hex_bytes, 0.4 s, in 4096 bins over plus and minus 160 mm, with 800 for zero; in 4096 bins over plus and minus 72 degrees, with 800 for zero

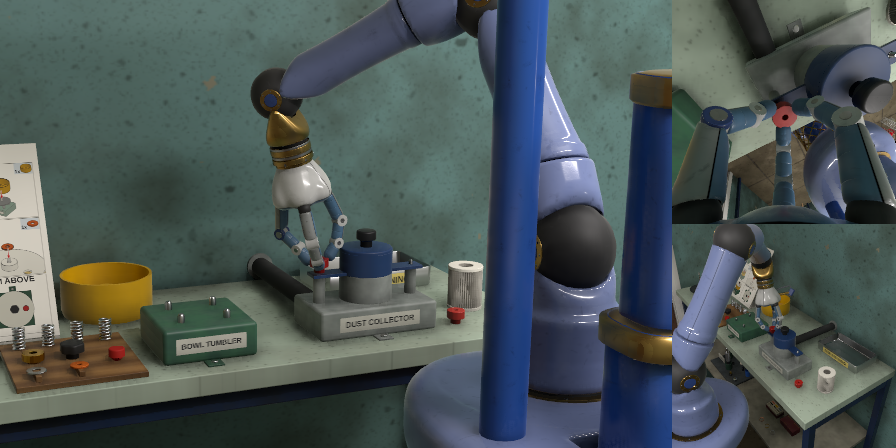R -21 406 1605, 24 96 11, 86 -16 -48, 21, tips 0 -18 144, 17 9 145, -17 9 145. Base. Camera 521, 0 22 98, 100 -1 0

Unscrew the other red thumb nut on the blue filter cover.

800800800800800800D2D8007A981487884883577083A834800800800
